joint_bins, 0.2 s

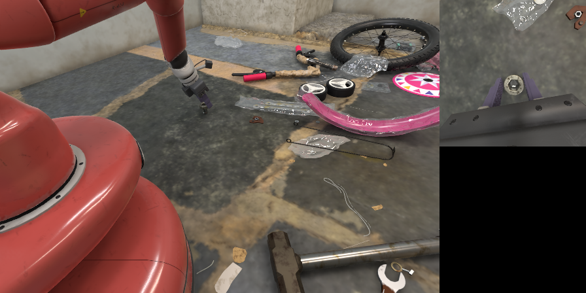R joints -15 80 26 69 -80 37 -81, 664 280 49, 38 -9 -92, -24 -97 0, 42. Torso joints 32. Camera 87 -365 523, 54 55 -63, 66 -74 -8

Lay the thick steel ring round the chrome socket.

127 129 127 127 128 127 129 72 128
